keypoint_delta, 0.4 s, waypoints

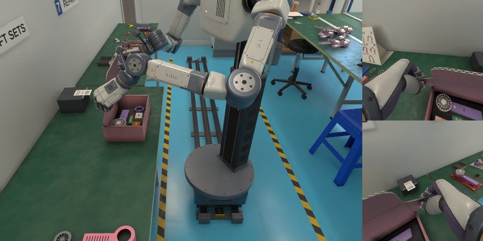R -272 490 1019, -47 74 -47, -71 0 71, 0, tips 12 44 123, 18 55 125, 7 44 68, -9 40 61, -21 40 55. L -272 488 737, -26 90 35, 81 1 58, 0, tips 12 -45 122, 18 -56 125, 6 -44 69, -9 -40 61, -21 -40 55. Camera 671, 0 60 80, 100 0 0

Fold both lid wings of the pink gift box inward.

R499500504500500499500500499t500499500i500499500m500500500r500500500l500500500 L498501496502500502502500502t500499500i501500500m500500500r500500499l500500500
